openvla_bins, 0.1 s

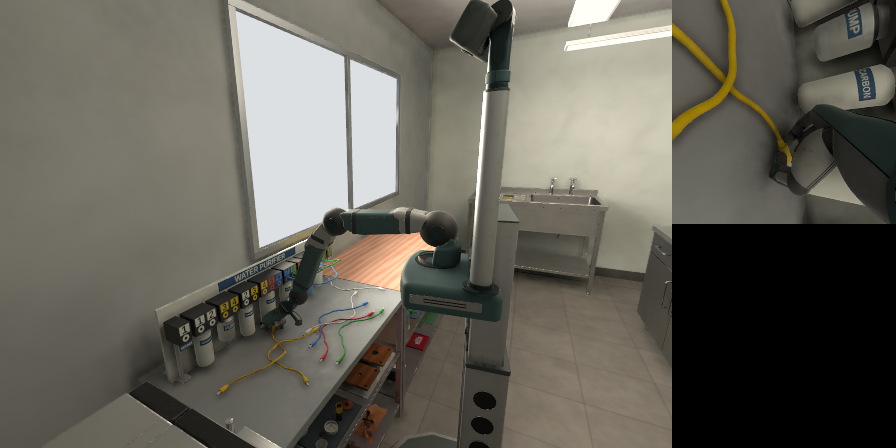R -269 455 1364, -5 74 67, -98 8 -17, 3, tips 18 34 106, 18 60 107, 6 44 66. Base. Camera 768, -4 -97 -25

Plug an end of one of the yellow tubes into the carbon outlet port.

130 128 128 132 125 128 4 128 128 128 128 129 128 128 128 129 128 128 128
